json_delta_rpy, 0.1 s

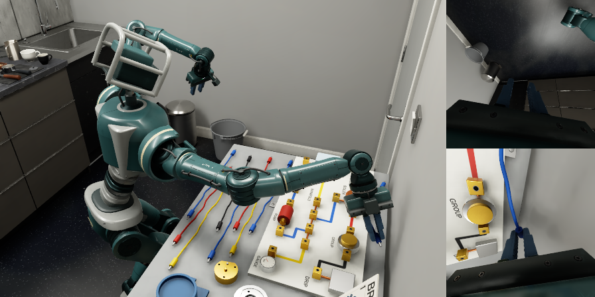R 383 -776 96, 0 -50 -87, 81 -51 30, 12. L 402 213 152, 3 48 -88, -100 -7 -7, 30. Base. Camera -347 -1155 844, 46 70 -54, 83 -55 -2

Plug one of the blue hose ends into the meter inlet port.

{"right": {"position": {"x": 1.9, "y": 5.7, "z": 15.9}, "rotation": {"roll": 0.7, "pitch": -3.5, "yaw": -2.2}, "grip": 0.00}, "left": {"position": {"x": 1.0, "y": -2.0, "z": 0.6}, "rotation": {"roll": -1.3, "pitch": -1.0, "yaw": 0.8}}}
